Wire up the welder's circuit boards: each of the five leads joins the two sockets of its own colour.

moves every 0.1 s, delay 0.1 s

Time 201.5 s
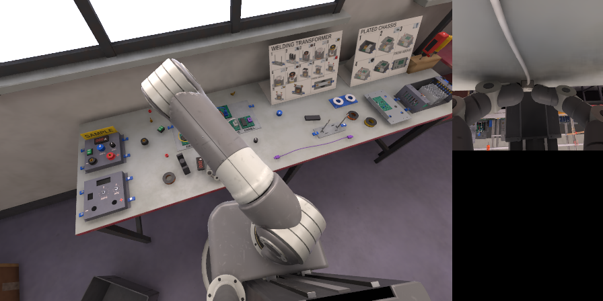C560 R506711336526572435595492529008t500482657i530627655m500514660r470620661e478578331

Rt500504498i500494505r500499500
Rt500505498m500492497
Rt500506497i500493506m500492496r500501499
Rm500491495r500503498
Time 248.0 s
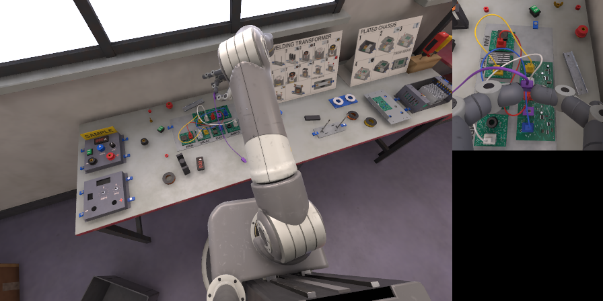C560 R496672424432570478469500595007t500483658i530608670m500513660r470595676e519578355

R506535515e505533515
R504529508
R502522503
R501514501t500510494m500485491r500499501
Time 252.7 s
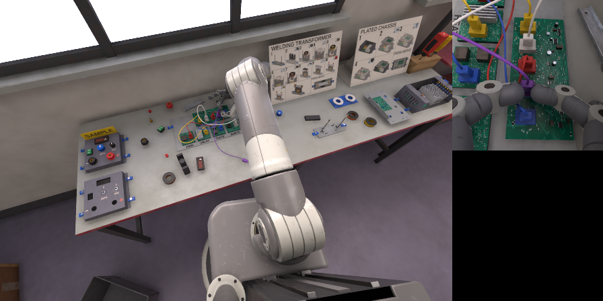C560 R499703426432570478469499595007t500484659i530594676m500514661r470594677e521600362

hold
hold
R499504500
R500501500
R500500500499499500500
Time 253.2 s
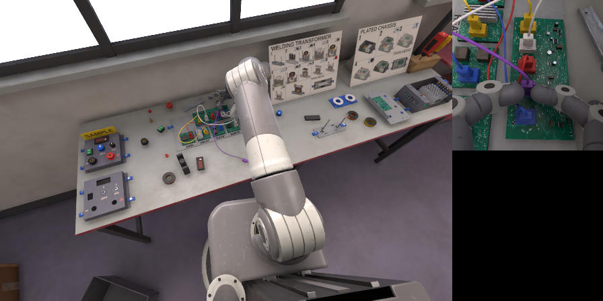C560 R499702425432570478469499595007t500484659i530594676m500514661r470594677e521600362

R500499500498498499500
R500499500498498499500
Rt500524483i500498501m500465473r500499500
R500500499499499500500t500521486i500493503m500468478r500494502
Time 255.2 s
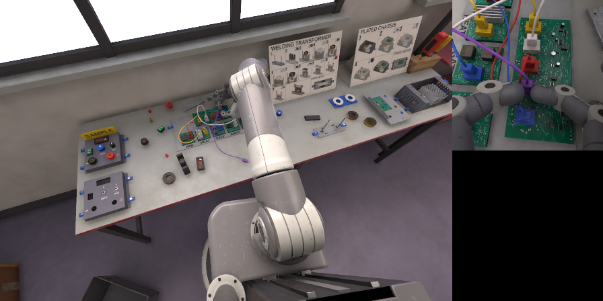C560 R499703426435569470463505593007t500484660i530594676m500513661r470594676e524605364

R499504500
R500503500
hold
R500502499
R499503499
hold
R498503499
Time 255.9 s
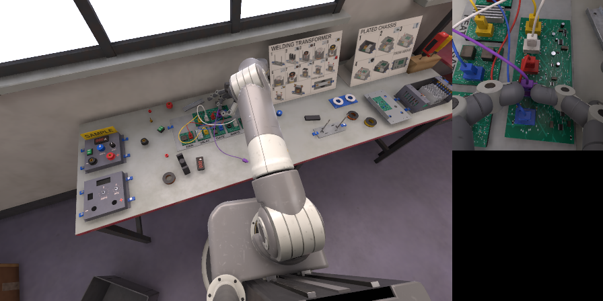C560 R499702425435569470463505593007t500484660i530594676m500514661r470594676e524604364

hold
hold
R498503500
R499503500
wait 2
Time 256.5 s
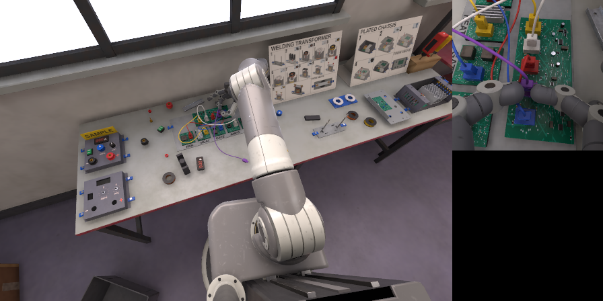C560 R499702425435570470463505593007t500484660i530594676m500513661r470594676e524604364

R499504499
R499505499
R498506499
hold
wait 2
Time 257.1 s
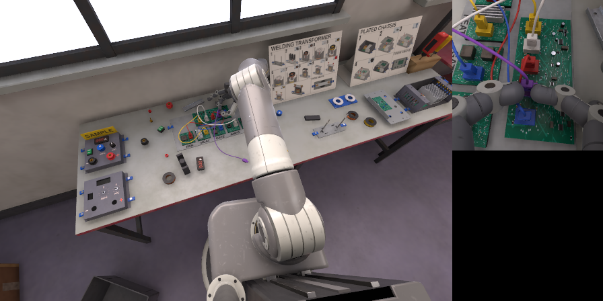C560 R498703426435570470463505593007t500484660i530594676m500514661r470594676e524605364

R498506499
R498507499
R498508499
R497508499
R497508499
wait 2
R497509499501500501500
R497510498503500502500
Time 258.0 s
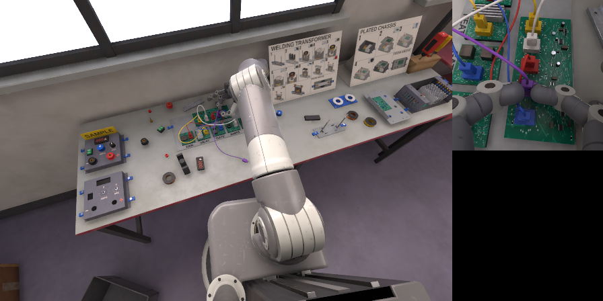C560 R498703426435570470462505593007t500484660i530594676m500514661r470594676e524605364

R497511498
R496508499501500500500
R496508499501500500500
hold
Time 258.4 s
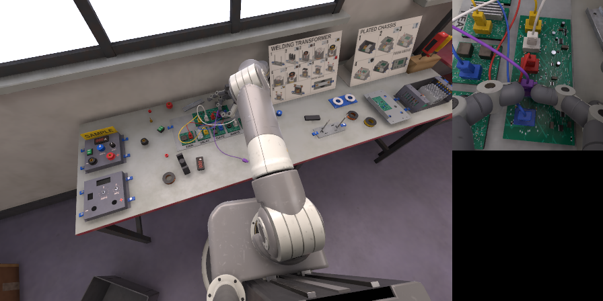C560 R498704426434569472462501593007t500484660i530594677m500514661r470594676e523604364

hold
R497509499
R498509499501500500500
R498510499
R497511499
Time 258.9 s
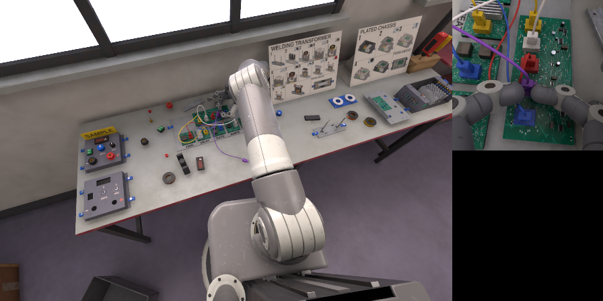C560 R498704426433569473463500593007t500484660i530594677m500514661r470594676e523604364

R497511499500500500500
hold
hold
R497511499500500501500
R497512500499500502500
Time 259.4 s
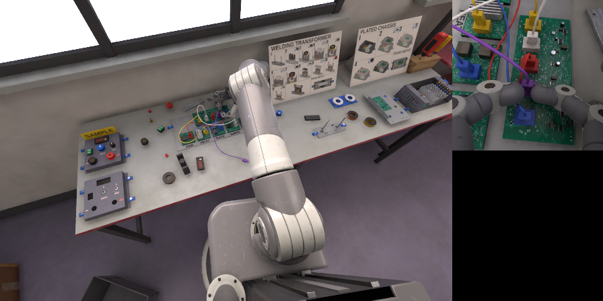C560 R498704426432569473463500593007t500484660i530594677m500514661r470594676e523604364

R497512500499500502500
R496511499499500502500
hold
hold
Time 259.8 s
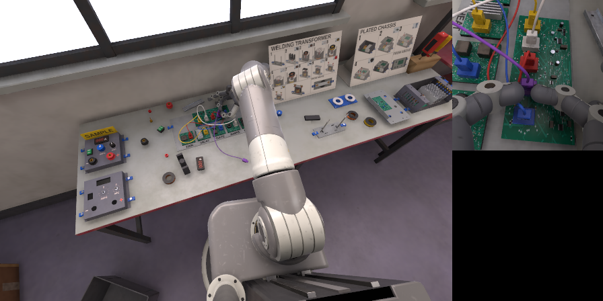C560 R498705426431567473463499593007t500484660i530594677m500514661r470595676e525606364

R498505499499500500500t500524482i500503498m500464472r500503499
R499503500t500512491i500515492m500480486r500514493
R499502500t500497498i500521488m500501497r500525484
Rt500491500i500519488m500509499r500522485
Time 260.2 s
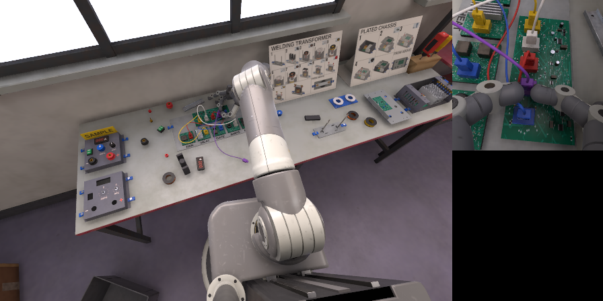C560 R499705425431566472463500593007t500483659i530607670m500513660r470608670e526606364

Rt500490500i500516489m500511500r500515488
R500498500t500491499i500511491m500509501r500509493
R502495501t500494499i500507494m500503501
R504491501t500496499e498496499
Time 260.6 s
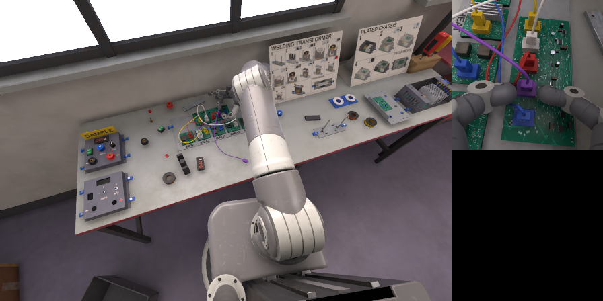C560 R499704425431566472463500593027t500474658i530623658m500523660r470625657e526605364

R510486503t500501500m500499500
R516482504
R523473502
R525467497500499500500
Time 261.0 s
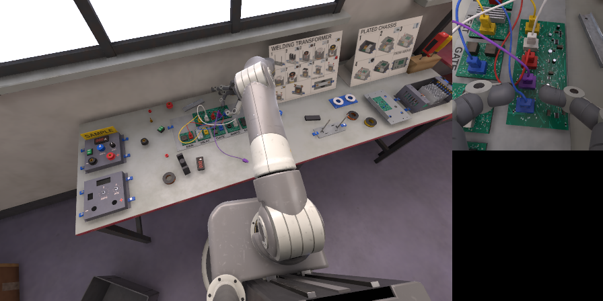C560 R506696426431566472463500593025t500474658i530624657m500523660r470625657e529601363

R520468492500493500500t500501500
R514474488500487500500
R510479485500482501500
R507481481500479501500
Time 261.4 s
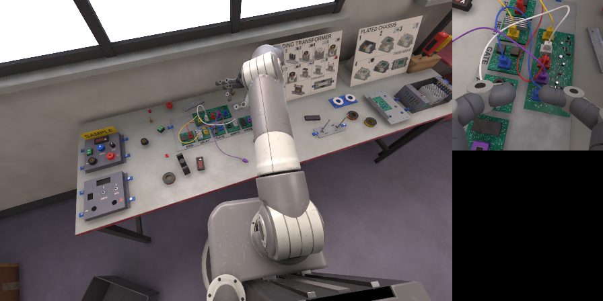C560 R513683421436566462448498585025t500475658i530624657m500523660r470625657e532594363

R506483477500476500500
R505485475500473500500
R504488474501472501500
R503491472501471501500
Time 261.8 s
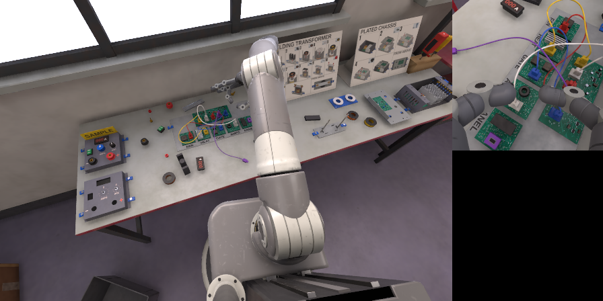C560 R516676410455567441419497559025t500475658i530625657m500523660r470625657e529592362

R502493471500471500500
R502496472500471500500
R502498472500471500500
R502500471501471500500e453493484
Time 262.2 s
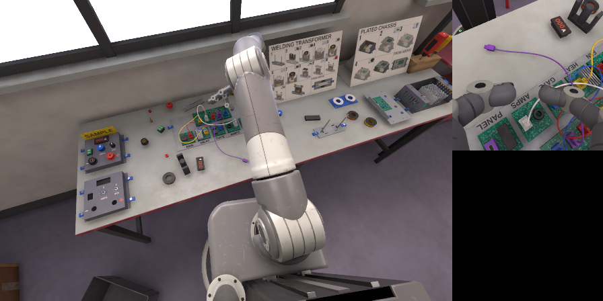C560 R518674398483568428402496519025t500475658i530625657m500523660r470625657e516588358

R502503472501470500500
R501505472501470500500
R502507472501471500500
R503509471501471499500
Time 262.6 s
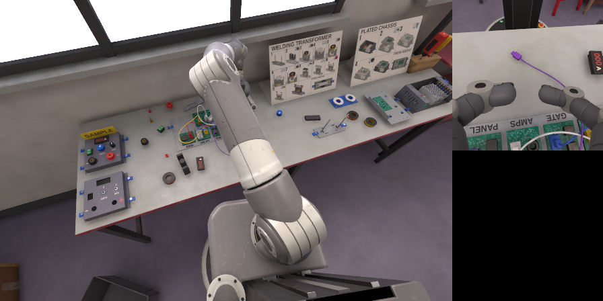C560 R520676385514569429403495475025t500475658i530625657m500523660r470625657e494585347

R503511471501471499500
R502514472501471500500
R503517472501471500500
R504519473502472500500
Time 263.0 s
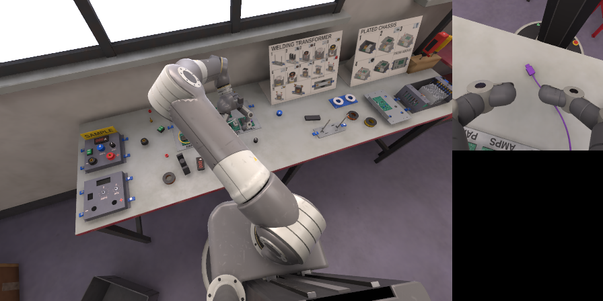C560 R522682373542570443423495437025t500475658i530625657m500523660r470625657e474584330

R503521476502474500500
R503522478501477500500
R503523481501480499500
R503525484501484499500
